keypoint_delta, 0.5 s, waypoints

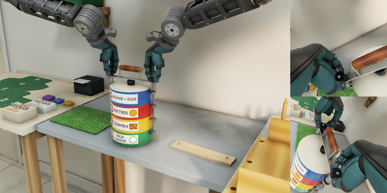R 30 285 1023, -2 100 5, -39 -5 92, 18, tips 15 30 124, 25 64 126, 5 63 125, -10 40 62. L -127 285 1107, 2 100 5, -30 5 -95, 19, tips 15 -31 124, 24 -64 125, 6 -65 125, -10 -40 61. Base. Camera 1294, 0 33 95, 100 0 0

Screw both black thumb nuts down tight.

R499500500494499514505501488t503514496i497490497m500494498r500501495 L495500506498499523521500461t501479492i498512496m499509496r500499496 B500500500
